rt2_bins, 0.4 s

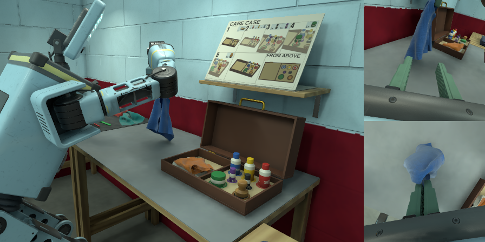R 570 -75 289, 15 12 -98, 57 -82 -1, 2. L 459 191 206, 45 -88 -14, -89 -45 -1, 41. Base. Camera -246 -1086 477, 67 70 -25, 72 -69 3

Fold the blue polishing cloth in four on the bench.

0 120 135 152 135 122 174 251 128 128 128 128 128 128 159 128 128 128
